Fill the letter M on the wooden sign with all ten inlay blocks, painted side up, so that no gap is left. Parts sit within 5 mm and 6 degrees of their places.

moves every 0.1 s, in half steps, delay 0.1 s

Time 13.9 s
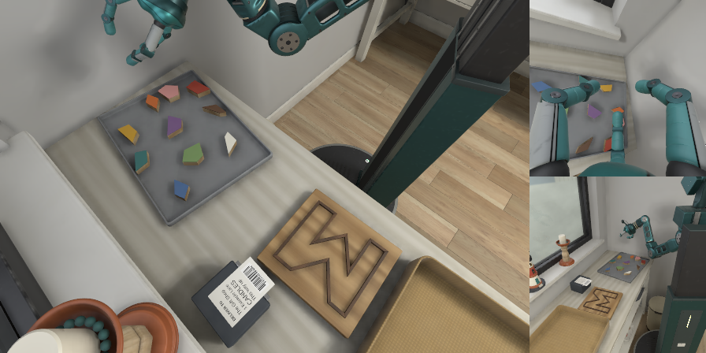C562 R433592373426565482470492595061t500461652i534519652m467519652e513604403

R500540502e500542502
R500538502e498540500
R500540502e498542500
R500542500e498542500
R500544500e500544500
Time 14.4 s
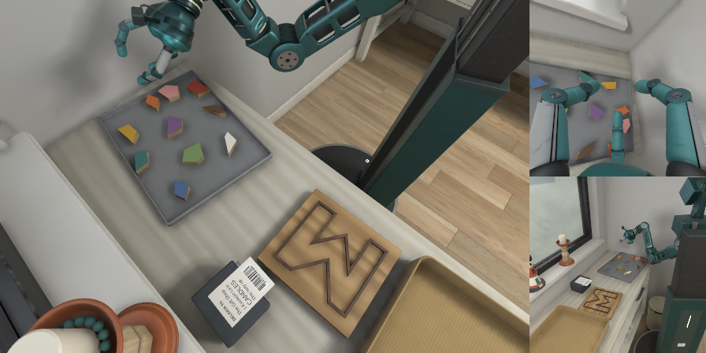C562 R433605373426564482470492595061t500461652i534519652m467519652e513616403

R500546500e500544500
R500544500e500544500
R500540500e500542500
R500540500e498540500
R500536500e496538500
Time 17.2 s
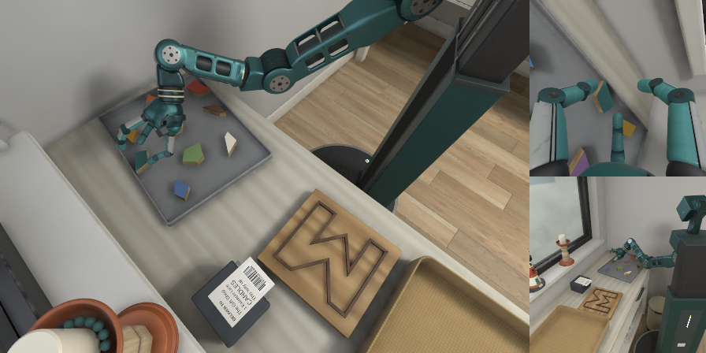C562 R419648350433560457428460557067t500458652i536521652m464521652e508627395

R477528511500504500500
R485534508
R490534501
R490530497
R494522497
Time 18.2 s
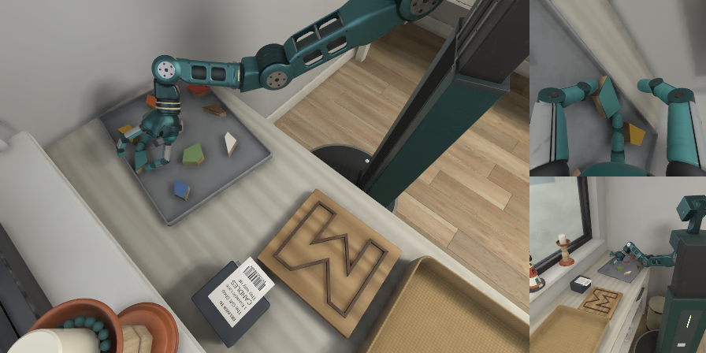C562 R414659351432560459429460558067t500458652i536521652m464521652e506624396

Rt500506500m504498500
hold
Rt500506500
Rm504498500
Rm504498500
Rm504498500
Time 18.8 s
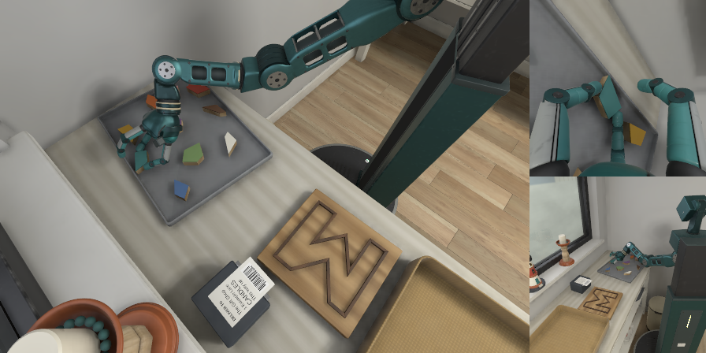C562 R414659351432560459429460558060t500464652i536521652m468519652e506624396

Rm503498500
Rt500501500m504498500
Rt500502500m504498500
Rt500503500m504497499
Rm505497499
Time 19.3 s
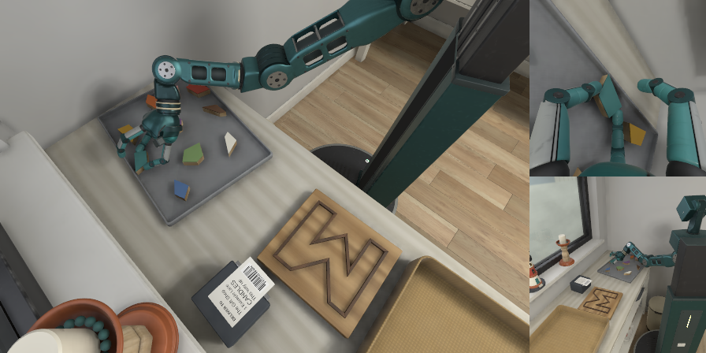C562 R414659351432560459429460558058t500464653i536521652m471517653e506624396

Rt500504499
R500498500
R500492500
R500482500
R500468502
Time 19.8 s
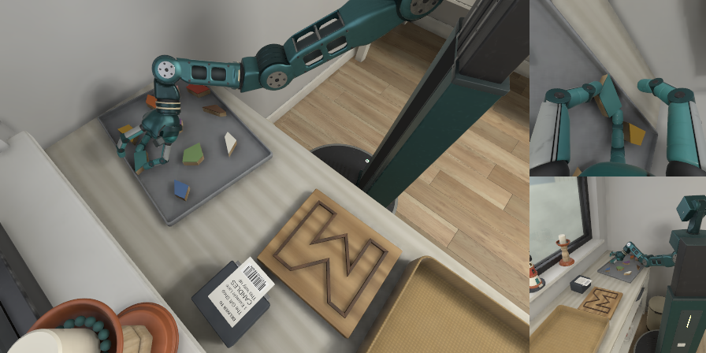C562 R414659351432560459429460558057t500465653i536521652m471517653e506624396

R502458498
R516456480504504498500
R532458458510508497500
R556464440514512498500
R573472434516518500500
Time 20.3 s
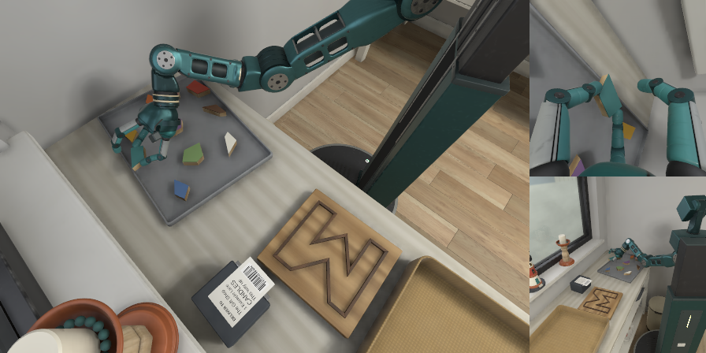C562 R417649347431562462430459559057t500465653i536521652m471517653e507624392

R588476436512524501500
R595474445508528501500
R600474457504530502500
R599476469500530502500
R582482481496524502500
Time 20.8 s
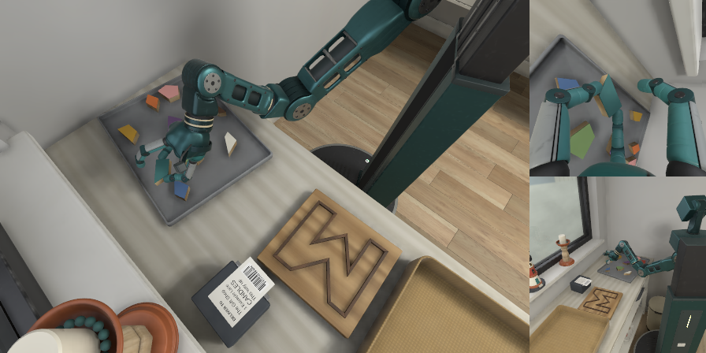C562 R440642333425565484445452568057t500465653i536521652m471517653e520636378

R559486490496518502500
R530494497498510500500
R510498499
R500500500
hold
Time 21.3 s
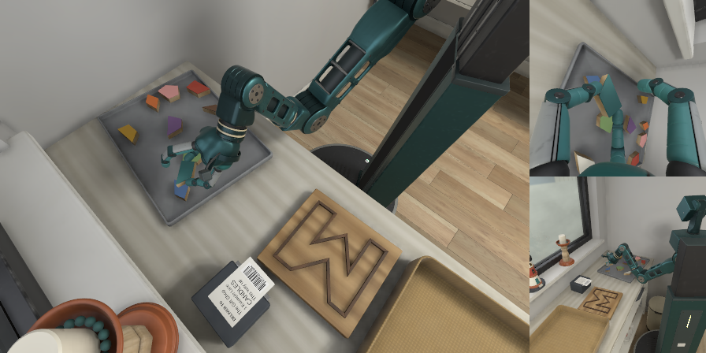C562 R454639330423564494455453576057t500465653i536521652m471517653e528641373

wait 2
R500500500 B500500495
B500500484
R500500500 B500500467
R498500502 B500500451
R499500504 B500500439
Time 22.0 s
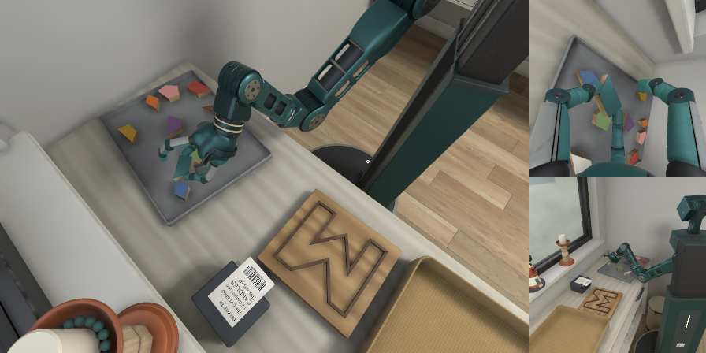C562 R451639336423564497459453578057t500465653i536521652m471517653e527641376

B500500431
B500500429
R501498502 B500500433
B500500440
R500500500 B500500452
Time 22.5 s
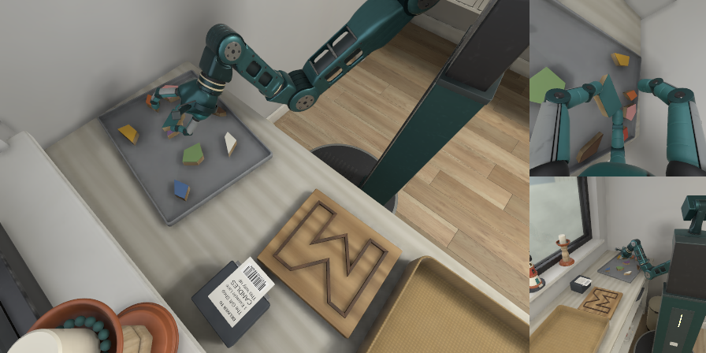C562 R439639374424564516478453586057t500465653i536521652m471517653e523641394

R499500498 B500500467
R501500497 B500500485
R502500495
hold
R499500498
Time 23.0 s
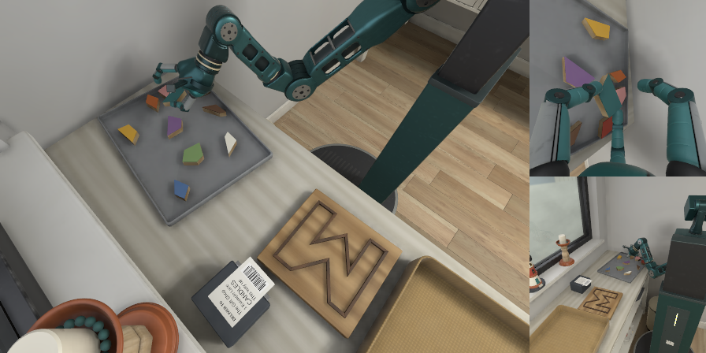C562 R437639391426564523488453588057t500465653i536521652m471517653e523641402

hold
hold
hold
B497500500
B491500500
